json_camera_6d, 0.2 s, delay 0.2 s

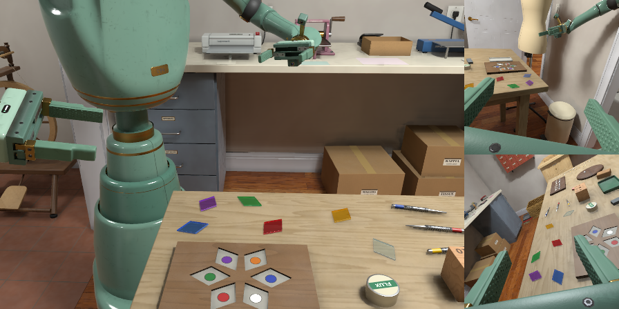R -202 -31 552, 96 10 27, 14 65 -75, 78. L 136 -267 1068, -49 43 -76, -86 -10 50, 110. Camera 425, -1 -91 -42
{"right": {"position": [-0.202, -0.031, 0.552], "rotation": [0.254, -0.755, -0.605, 0.144, 0.648, -0.748], "gripper": 0.078}, "left": {"position": [0.136, -0.267, 1.068], "rotation": [-0.136, -0.896, -0.423, -0.861, -0.104, 0.498], "gripper": 0.110}}

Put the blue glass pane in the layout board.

{"right": {"position": [-0.134, -0.063, 0.537], "rotation": [0.472, -0.696, -0.541, -0.021, 0.605, -0.796], "gripper": 0.070}, "left": {"position": [0.136, -0.268, 1.068], "rotation": [-0.137, -0.896, -0.423, -0.861, -0.104, 0.498], "gripper": 0.110}}
